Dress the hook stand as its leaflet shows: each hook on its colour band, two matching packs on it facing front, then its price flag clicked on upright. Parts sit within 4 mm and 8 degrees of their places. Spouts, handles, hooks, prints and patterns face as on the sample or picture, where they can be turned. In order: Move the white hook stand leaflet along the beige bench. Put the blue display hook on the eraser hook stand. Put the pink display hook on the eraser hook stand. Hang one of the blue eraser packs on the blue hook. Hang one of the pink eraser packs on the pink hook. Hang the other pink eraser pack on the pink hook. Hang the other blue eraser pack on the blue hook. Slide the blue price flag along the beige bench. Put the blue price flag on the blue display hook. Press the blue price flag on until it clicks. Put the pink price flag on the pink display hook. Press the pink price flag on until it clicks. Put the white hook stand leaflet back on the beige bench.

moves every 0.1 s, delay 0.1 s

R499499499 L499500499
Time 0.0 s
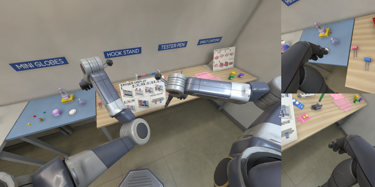C546 R550612341493600503574503567096t515488623i521606624m504606625r487607622l472604602e607553295 L436600353502600503582500442096t515512623i521394624m504394625r487393622l472396602e496593286

L498499499
L496496500502499500500
L493490501504498500500e494500505
L489484503507497500500e489501509
L484478505509497500500e487501511
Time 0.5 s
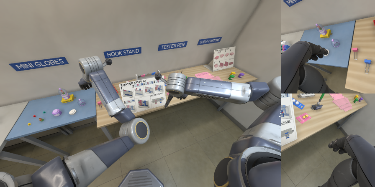C546 R550612341493600503574503567096t515488623i521606624m504606625r487607622l472604602e606553295 L434597354501600507583503444096t515512623i521394624m504394625r487393622l472396602e493594288

L480472506511496501500e483500514
L478466506514495502500e480501515
L476460506516495502500e476502516
L474455504517495503500e470501518
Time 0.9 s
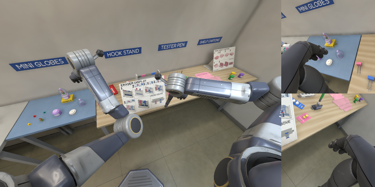C546 R550611341493600503574503567096t515488623i521606624m504606625r487607622l472604602e607553295 L426583358499597526586514451096t515512623i521394624m504394625r487393622l472396602e485594294

L474450502519496504500e467501517
L475448499519496505500e462501517
L477446496519497507500e459501515
L481446494519498509500e456501513
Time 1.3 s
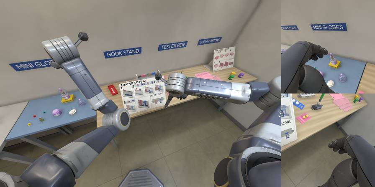C546 R550612341493600503574503567096t515488623i521606624m504606625r487607622l472604602e607553295 L416564360492587548587529462096t515512623i521394624m504394625r487393622l472396602e474594300

L486447493518499510500e453501510
L491450492516501511500e450500507
L496455491514502512500e448500503
L500463491512503513500e447501498
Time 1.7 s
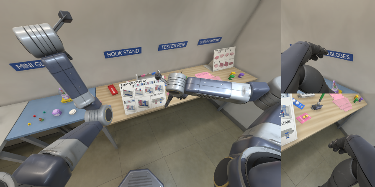C546 R550611341493600503574503567096t515488623i521606624m504606625r487607622l472604602e607553295 L409540358479570569582551473096t515512623i521394624m504394625r487393622l472396602e453594305

L505472493508504513500e447500494
L508483496504505513500e446501489
L510493498501506513500e448500485
L510504500498506512500e451500481
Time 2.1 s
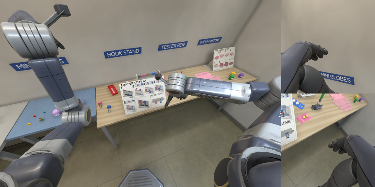C546 R550612341493600503574503567096t515488623i521606624m504606625r487607622l472604602e607553295 L411526357470554578566571476096t515512623i521394624m504394625r487393622l472396602e424593302

L509514501495505511500e453499478
L506523502492505509500e457498476
L503531502490504507500e461497474
L500537501489504506500e464497471
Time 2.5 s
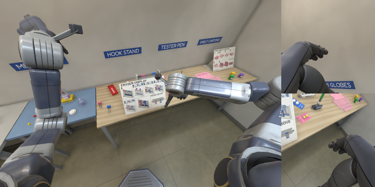C546 R550611341493600503574503567096t515488623i521606624m504606625r487607622l472604602e607553295 L415534358467556576552578465096t515512623i521394624m504394625r487393622l472396602e405592292

L497541499487503504500e468498471
L495542497487502503500e474496473
L493542495487501502500e477497474
L492541493487500500500e481497476
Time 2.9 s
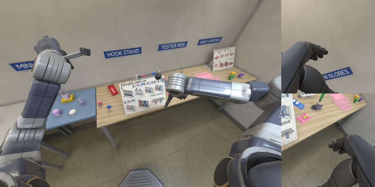C546 R550611341493600503574503567096t515488623i521606624m504606625r487607622l472604602e607553295 L413551357465566567546574451096t515512623i521394624m504394625r487393622l472396602e394591282

L492537491488500499500e484497478
L493533491490500499500e488498481
L494527491492499499500e490498485
L495521492493499499500e493498489
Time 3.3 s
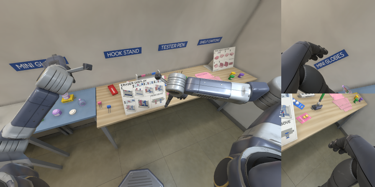C546 R550612342493600503574503567096t515488623i521606624m504606625r487607622l472604602e607553295 L410568354465576554546564439096t515512623i521394624m504394625r487393622l472396602e387591272

L496514494495500499500e496499492
L498507496497500500500e498499496
hold
hold
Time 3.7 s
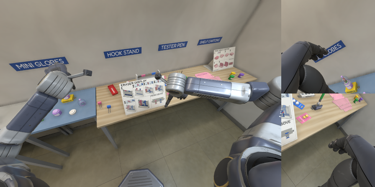C546 R550612342493600503574503567096t515488623i521606624m504606625r487607622l472604602e607553295 L408576352465581548547559434096t515512623i521394624m504394625r487393622l472396602e385590268

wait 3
L501498498
hold
hold
L500499498
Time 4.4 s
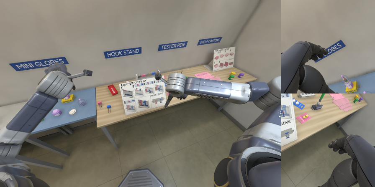C546 R550612342493600503574503567096t515488623i521606624m504606625r487607622l472604602e607553295 L408575351465581548547559434096t515512623i521394624m504394625r487393622l472396602e385590268

B501498501
B505494502
R501500499 B511488504
B516481507
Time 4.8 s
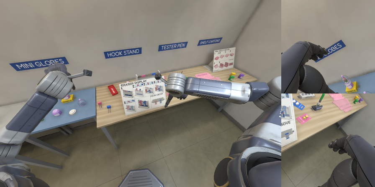C546 R551611342493600504574503567096t515488623i521606624m504606625r487607622l472604602e608553296 L408575352465581548547559434096t515512623i521394624m504394625r487393622l472396602e386590269

B521475509
B526470511
B530465513
B534461515
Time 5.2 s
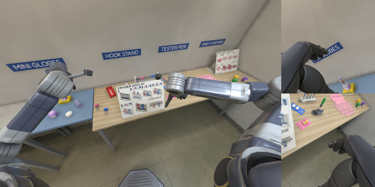C546 R551612342493600503574503567096t515488623i521606624m504606625r487607622l472604602e607553295 L408575352465581548547559434096t515512623i521394624m504394625r487393622l472396602e385590269

B537457516
B540454517
B542451518
B544450519
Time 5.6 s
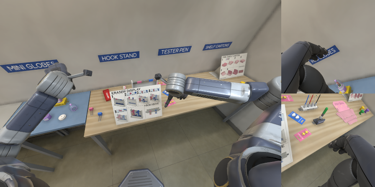C546 R550612342493600503574503567096t515488623i521606624m504606625r487607622l472604602e605553292 L408575352465581548547559434096t515512623i521394624m504394625r487393622l472396602e383590267

B545448519
B546447519
B546448519
B545449519
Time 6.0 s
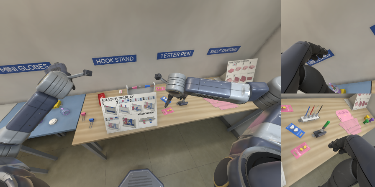C546 R550612342493600503574503567096t515488623i521606624m504606625r487607622l472604602e605553292 L408575351465581548547559434096t515512623i521394624m504394625r487393622l472396602e382590266

B543450519
B541453518
B538456517
B535459515
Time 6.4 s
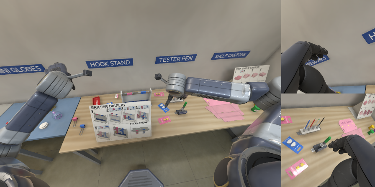C546 R550612341493600503574503567096t515488623i521606624m504606625r487607622l472604602e606553294 L408575351465581548547559434096t515512623i521394624m504394625r487393622l472396602e384590267

B532463513
B528468512
B523474510
B518479508
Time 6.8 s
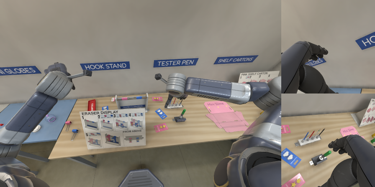C546 R550612341493600503574503567096t515488623i521606624m504606625r487607622l472604602e606553294 L408575351465581548547559434096t515512623i521394624m504394625r487393622l472396602e383590267

B513485506
B508491504
hold
hold
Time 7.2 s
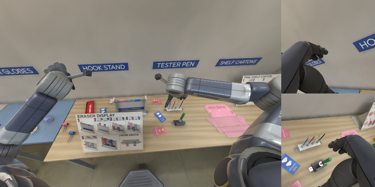C546 R550612341493600503574503567096t515488623i521606624m504606625r487607622l472604602e606553294 L408575351465581548547559434096t515512623i521394624m504394625r487393622l472396602e384590267

hold
R499502499 L499502499
R501509500e499510501 L501509500e501509501
R502515500e499515500 L502514500e500515502
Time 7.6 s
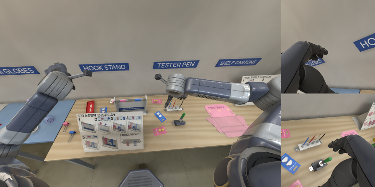C546 R550612342493600504574503567096t515488623i521606624m504606625r487607622l472604602e607553296 L408576351465581548547559434096t515512623i521394624m504394625r487393622l472396602e385590268

R501514500e500515500 L501513500e500514502
R500506499 L500506499
hold
hold
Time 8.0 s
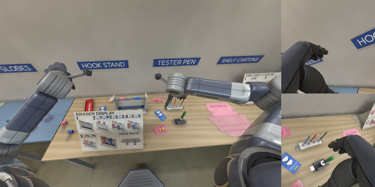C546 R550612341493600503574503567096t515488623i521606624m504606625r487607622l472604602e607553295 L408575351465581548547559434096t515512623i521394624m504394625r487393622l472396602e384590268

hold
hold
hold
hold
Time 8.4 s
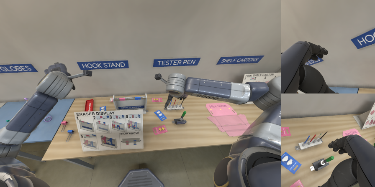C546 R550612341493600503574503567096t515488623i521606624m504606625r487607622l472604602e607553295 L408575351465581548547559434096t515512623i521394624m504394625r487393622l472396602e384590268

Ri501500500m501500500r500484501l500495502
Ri502500500r500456492l502471507
Rm502500500r502438465l506442491
Ri502500500r503451448l507441463
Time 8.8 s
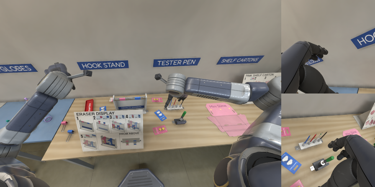C546 R550612341493600503574503567096t515488623i523605624m505606625r488562612l474573608e607553295 L408575351465581548547559434096t515512623i521394624m504394625r487393622l472396602e384590268

Rr503477457l505466455
Rr501496479l501493468
Rl500501487
R500499499t500502501i500496501m500498500r500501496l500500494
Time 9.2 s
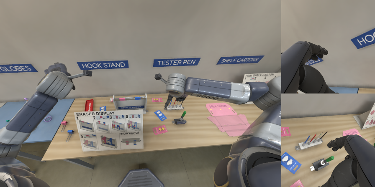C546 R550612341493600503574503567096t515488623i524605624m506606625r490539570l478539563e607553295 L408575351465581548547559434096t515512623i521394624m504394625r487393622l472396602e384590268

R491498499499499501500t500510501i500486501m500489500 L493498497
R480497499498497501500t500511501i500486501m500488500 L483498496
R468498498495494502500t500513501i500489500m500488500r500500499 L469500496
R458499498492491504500t500512500i500490500m500488500e476503521 L458501497e493507471
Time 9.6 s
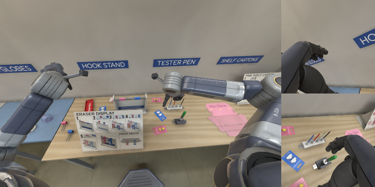C546 R542611341491600499571507570078t515499624i524591626m506594625r490540567l478539559e602554300 L400575351465581548547559434096t515512623i521394624m504394625r487393622l472396602e382592262

R453501497491489505500t500512500i500489500m500488500e473504521 L461500497e493504474
R452502496491488506500t500512500i500489500m500488500e471507520 L473500496e496503482
R452503496490488506500t500512500i500489500m500488500e471509519 L487499497
R452503498490488506500t500511500i500490500m500488500e466510519 L497498498
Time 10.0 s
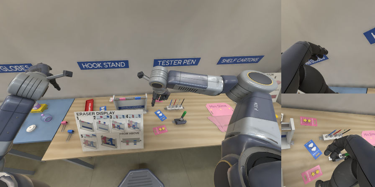C546 R524612340485598484559521578053t515512625i524579626m506581625r490540566l478539559e594556307 L389575350465581548547559434096t515512623i521394624m504394625r487393622l472396602e381593254

R452503498490488506500t500509500i500494500m500495500e465508517
R452503498491489506500t500502500i500496500m500495500e464509515
R451503499491489506500t500503500e462508513
R450502499491489506500t500506499i500495499m500495499r500500499
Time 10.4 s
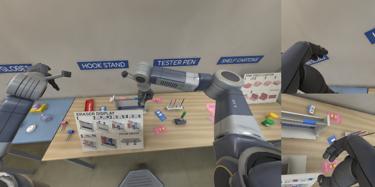C546 R501614339481592467542538582036t515521625i524571626m506572625r490540566l478539559e578560315 L388575350465581548547559434096t515512623i521394624m504394625r487393622l472396602e381593253

R451500501492489506500t500501500i500500499m500499500
R451499502492489505500t500501500i500501500
R451500502491489505500e454504504
R452499502492489506500e453501501
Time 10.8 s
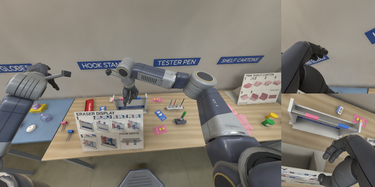C546 R479613340482585451524552582032t515523624i524570625m506570625r490540566l478539559e560563319 L388575350465581548547559434096t515512623i521394624m504394625r487393622l472396602e381593253

R455500501493490506500
R460503498493491505500
R471507494494493504500
R483510491496495503500r500500501
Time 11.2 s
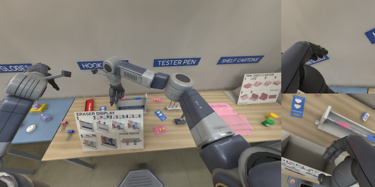C546 R458615339484576437506564576032t515523624i524571626m506570625r490540566l478539559e537565318 L388575350465581548547559434096t515512623i521394624m504394625r487393622l472396602e381593253

R493507493498497502500
hold
hold
hold
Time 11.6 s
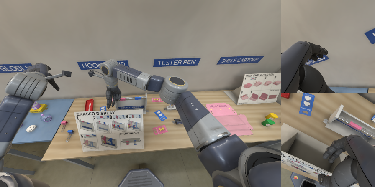C546 R456617338485575435503566575032t515523624i524571626m506570625r490540566l478539559e535567317 L388575350465581548547559434096t515512623i521394624m504394625r487393622l472396602e381593254

R501499499500500500500
hold
hold
L502500499
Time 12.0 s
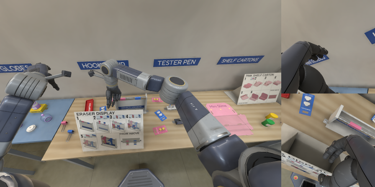C546 R456616338485575435503566575032t515523624i524571626m506570625r490540566l478539559e535567317 L388575350465581548547559434096t515512623i521394624m504394625r487393622l472396602e381593253

hold
hold
hold
R501507494500500501500
R501514489
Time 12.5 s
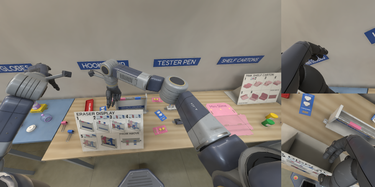C546 R456617338485575435503566575032t515523624i524571626m506570625r490540566l478539559e536568317 L388575350465581548547559434096t515512623i521394624m504394625r487393622l472396602e381593253

R501516487
R500514487500500501500
R499511488
R499509490t500504500i500495500m500496500e499502500
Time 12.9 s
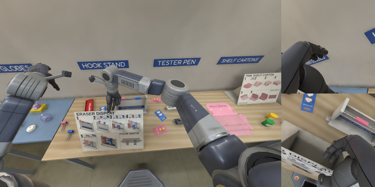C546 R455624332484574435502566575032t515524624i524571626m506570625r490540566l478539559e538572317 L388575350465581548547559434096t515512623i521394624m504394625r487393622l472396602e381593253

R500506493t500505500m500495500
R501503496t500505500i500494500m500495500
Rt500505500i500494500m500495500
Rt500504500i500494500m500495500
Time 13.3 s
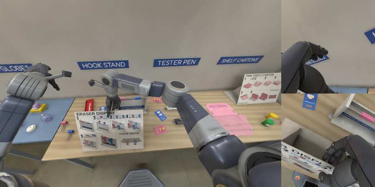C546 R455626330484574435502566575022t515528624i524565626m506565625r490540566l478539559e538572317 L388575350465581548547559434096t515512623i521394624m504394625r487393622l472396602e381593254

Rt500504500i500494500m500495500
Rt500504500i500494500m500495500
Rt500504500i500494500m500495500
Rt500505500i500494500m500495500
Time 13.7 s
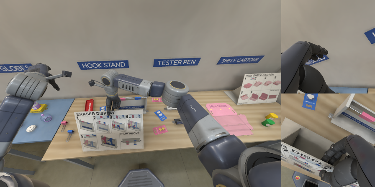C546 R455626330484574435502566575010t515533624i524558626m506559626r490540566l478539559e538572317 L388575350465581548547559434096t515512623i521394624m504394625r487393622l472396602e381593253

Rt500505500i500499500m500494500
Rt500505500i499500499m500494499
Rt499505500m500499499
Rt500501500i500498500m500498499
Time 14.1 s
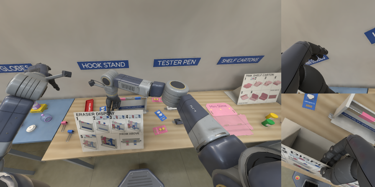C546 R455626330484574435502566575002t515538625i524555625m506555626r490540566l478539559e538572317 L388575350465581548547559434096t515512623i521394624m504394625r487393622l472396602e381593253

Rt501515494i499490497m500491495r500500498l501500499
Rt504529485i497483493m499482490r500500497l501500497
R502499498t506538477i495480490m498478487
R503498498m498480488r500500497
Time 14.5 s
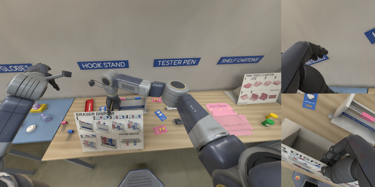C546 R455626330484574435502566575000t515540624i525553625m506554625r490540565l479539558e538572317 L388575350465581548547559434096t515512623i521394624m504394625r487393622l472396602e381593253

Rm499480488r500500497l501501497
Ri495481490
Ri495480490r500500497
Rr500500497l500500498
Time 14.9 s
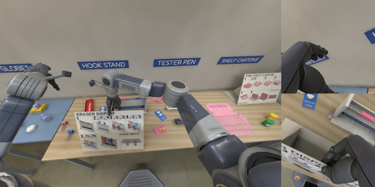C546 R455626330484575435502566575000t515541624i523552625m506554625r491540561l480540554e539572317 L388575350465581548547559434096t515512623i521394624m504394625r487393622l472396602e381593253

R502496498
R504492496499500500500r499501497l500500498
R511487494
R520484492499500499500
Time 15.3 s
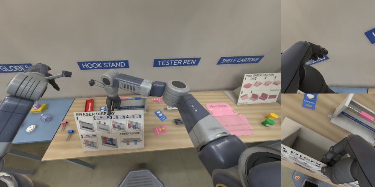C546 R456624329484574435502566575000t515541624i524552625m506554625r490540558l479540552e541572318 L388575350465581548547559434096t515512623i521394624m504394625r487393622l472396602e381593253

R532483491498500499500r500501499l500501499
R543484491497500499500e539497503
R551486492e545498501
R553489493498500499500r500502499l500501500e548500497
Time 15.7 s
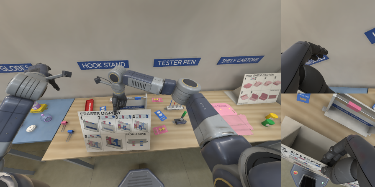C546 R469618326485573434503567574000t515541624i524552625m506553625r490541557l479541551e552571319 L388575350465581548547559434096t515512623i521394624m504394625r487393622l472396602e381593253

R553491494e546502494
R552492494498499500500e545501491
R552494495497499499500e543503488
R553494496e544503484
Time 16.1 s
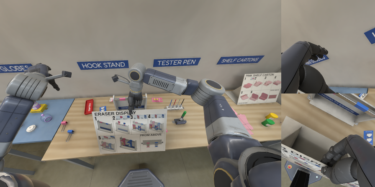C546 R491614323485572433503568573000t515540624i524552625m506553625r490543556l478542551e573571316 L388575350465581548547559434096t515512623i521394624m504394625r487393622l472396602e381593253

R554495496e543502481
R553496497e542500478
R553497497
R553497497e538494473
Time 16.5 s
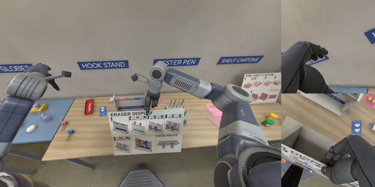C546 R517613321486572432503569572000t515540624i524552625m506553625r490543556l478542551e597572304 L388575350465581548547559434096t515512623i521394624m504394625r487393622l472396602e381593253

R553497498498500499500e535486472
R553497498e532490470
R552498498499499500500t507538478m498481489e528495469
R552499498e527486467
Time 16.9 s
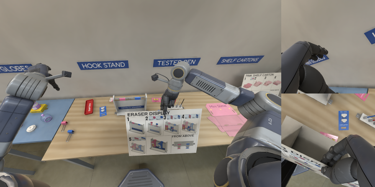C546 R537612321486571431504570571000t515540624i524552625m506553625r490543556l478542551e609569293 L388575350465581548547559434096t515512623i521394624m504394625r487393622l472396602e381593253

R553499499e524486466
R553498499e520495467
R552499499e516499470
R552501499500499499500e512502474
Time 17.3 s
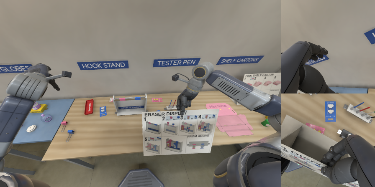C546 R563612320486571431503570571000t515540624i524552625m506554625r490543556l478542551e621566274 L388576350465581548547559434096t515512623i521394624m504394625r487393622l472396602e381594253

R552500500e510499476
R552500501500499500500e508500478
R552500500501499500500e506501481
R552501500e505498483
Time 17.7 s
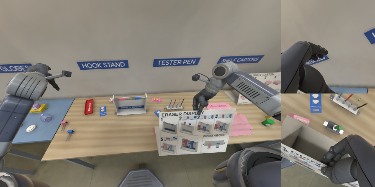C546 R584612320487571431502570572000t515540624i524552625m506553625r490543556l478542551e624565266 L388575350465581548547559434096t515512623i521394624m504394625r487393622l472396602e381593254

R552502500e503499488
R552502500501499500500e502499492
R551502501e501499495
R551503501501499500500e500499500
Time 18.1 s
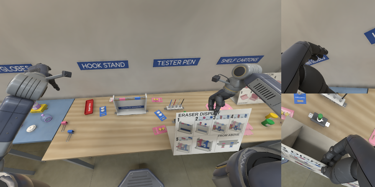C546 R607614320487572432501569573000t515540624i524552625m506553625r490543556l478542551e626565259 L388575350465581548547559434096t515512623i521394624m504394625r487393622l472396602e380593254

R549504502501499500500e499499502
R544505502501499500500e499498508
R536506503501499500500e497500510
R526506505e497500512
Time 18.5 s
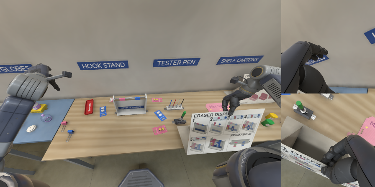C546 R631616321487573433500567574000t515540624i524552625m506553625r490543556l478542551e625564261 L388575350465581548547559434096t515512623i521394624m504394625r487393622l472396602e380592254

R515506504
Rt508538477i494480489
hold
L499500498
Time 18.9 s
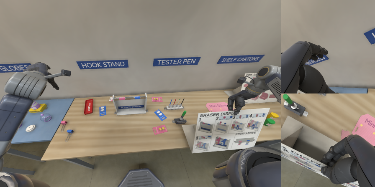C546 R637617323487574434500567574000t516540624i524552625m506553625r490543556l478542551e625564263 L388574350465581548547559434096t515512623i521394624m504394625r487393622l472396602e380592254

R499498498500500500500
R498503502499500501500
R496511508497500502500
R495515511496500502500
